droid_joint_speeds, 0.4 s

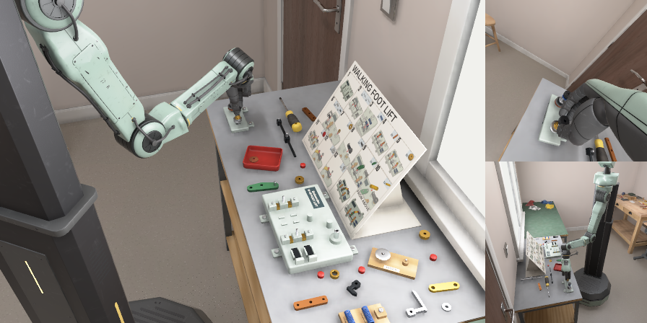R joints 23 13 91 26 -76 -44, 623 -120 81, 2 1 -100, 93 36 2, 17, tips 19 37 148, 31 72 150, 8 75 150, -13 51 68. Torso joints 735. Base. Camera -578 -664 965, 70 31 -65, 37 -93 -5

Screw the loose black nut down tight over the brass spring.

[0.00, -0.01, -0.02, 0.00, 0.02, -0.01, 0.98, 0.000, 0.000, 0.000, 0.000, 0.000, 0.000, 0.000, 0.000, 0.000, -0.003, 0.002, 0.000, 0.000, 0.000, 0.000, 0.000]
